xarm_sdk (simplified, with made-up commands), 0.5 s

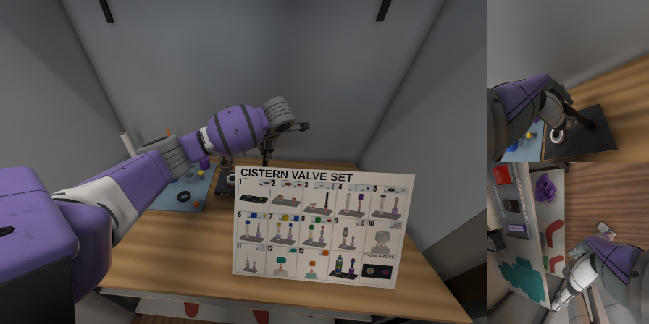R 140 -108 676, 11 99 -12, 17 -14 -97, 96, tips 15 -12 123, 21 106 124, 4 106 125, -13 107 122. L 611 265 989, 1 1 -100, -73 -68 -1, 26, tips 15 -26 124, 24 -68 125, 6 -67 125, -10 -40 66. Base. Head 35 37. Camera 154 49 1338, 65 46 -61, 57 -82 0
right.set_servo_cartesian([140.1, -107.6, 676.5, -97.3, -10.6, -4.9])
right.set_gripper_position(850)
right.move_thumb(15.0, -12.1, 123.1)
right.move_index(21.1, 105.7, 124.2)
right.move_middle(4.0, 106.4, 125.3)
right.move_ring(-12.5, 106.7, 121.6)
left.set_servo_cartesian([611.5, 265.0, 989.5, -179.5, 0.0, -46.9])
left.set_gripper_position(234)
left.move_thumb(15.1, -26.1, 124.3)
left.move_index(24.1, -67.5, 125.4)
left.move_middle(6.4, -67.4, 125.3)
left.move_ring(-10.0, -39.9, 65.9)
base.move(0.0, 0.0, 0.0)
head.move(34.9, 37.4)

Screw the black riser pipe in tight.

right.set_servo_cartesian([140.1, -107.2, 676.6, -97.3, -10.7, -4.9])
right.move_thumb(14.9, -12.0, 123.1)
right.move_index(21.1, 105.6, 124.3)
right.move_middle(3.9, 106.3, 125.3)
right.move_ring(-12.6, 106.7, 121.6)
left.set_servo_cartesian([611.3, 265.3, 988.8, -180.1, 0.1, -47.2])
left.set_gripper_position(144)
left.move_thumb(15.1, -31.1, 124.3)
left.move_index(24.1, -62.5, 125.4)
left.move_middle(6.4, -62.4, 125.2)
left.move_ring(-10.0, -40.0, 66.2)
base.move(-0.2, 0.0, 0.0)
